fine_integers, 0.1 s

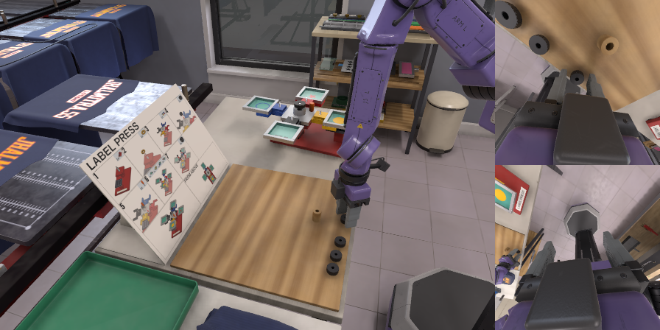R 358 12 390, 0 0 -100, 0 -100 0, 94. L 132 512 32, 0 0 -100, 99 -12 0, 40. Base. Camera -416 963 693, 76 -27 -59, -35 -93 -4
35823,1169,38953,-31407,0,17,9400,13162,51249,3197,-23468,-20860,-24,4030,0,0,0

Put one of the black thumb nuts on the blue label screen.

35849,1132,38939,-31407,-2,21,9400,13170,51263,2478,-23444,-20858,-46,4030,-19,-1,-3
